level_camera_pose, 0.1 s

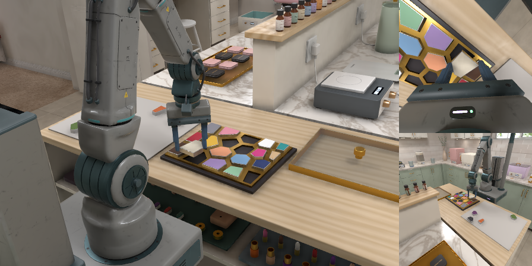R -54 556 972, 0 100 0, -100 0 -10, 63. Camera 609, -3 47 88, 100 5 0
R487639493500600500400500490063

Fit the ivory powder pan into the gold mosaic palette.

R488640490500600500401500484053
